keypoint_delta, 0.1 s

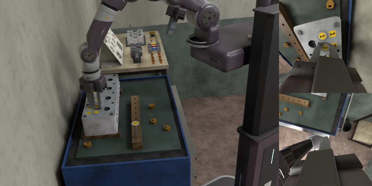R 112 463 1430, -36 92 -18, -45 0 89, 0. L -219 611 1035, 0 100 0, -94 0 35, 32. Base. Camera 736, -4 48 87, 100 8 0

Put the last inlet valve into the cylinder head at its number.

R500500500 L501500500528500489467501512
